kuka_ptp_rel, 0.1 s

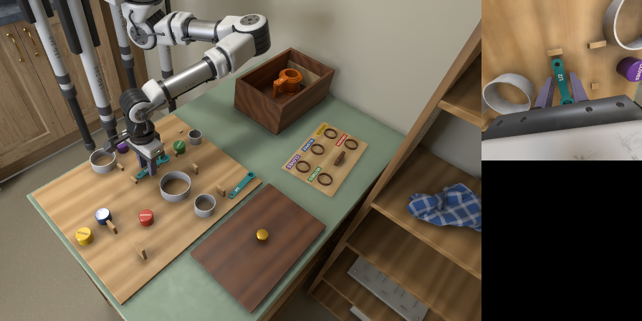R joints -18 103 95 127 82 76 -16, 512 -279 29, -1 -3 -100, -100 2 1, 31. Torso joints 623. Base. Camera 1053 -613 770, -37 54 -76, 78 62 7

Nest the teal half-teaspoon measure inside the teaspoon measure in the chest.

GRIP(14.2)
